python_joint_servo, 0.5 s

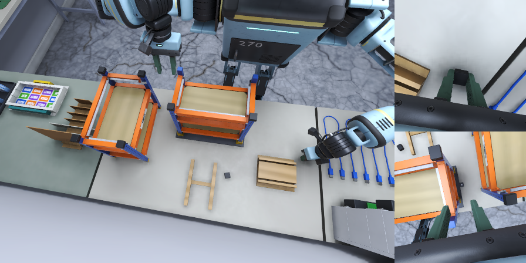R joints 128 77 -68 135 -72 107 -124, 340 -331 330, 21 0 -98, 7 -100 2, 39. L joints 105 53 -105 104 -101 71 -108, 469 288 14, 0 0 -100, -32 95 0, 23. Torso joints 435. Base. Camera 717 -124 834, -33 -11 -94, -19 98 -5
right.servo_j([2.226, 1.344, -1.188, 2.350, -1.262, 1.860, -2.164])
right.gripper.move(0.039)
left.servo_j([1.837, 0.931, -1.832, 1.822, -1.761, 1.231, -1.882])
left.gripper.move(0.023)
torso.move(0.435)
base.move(0.000, 0.000, 0.000)

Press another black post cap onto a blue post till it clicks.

right.servo_j([2.229, 1.343, -1.186, 2.349, -1.260, 1.863, -2.163])
left.servo_j([2.002, 0.906, -1.792, 2.034, -1.651, 1.377, -2.009])
left.gripper.move(0.000)
torso.move(0.434)
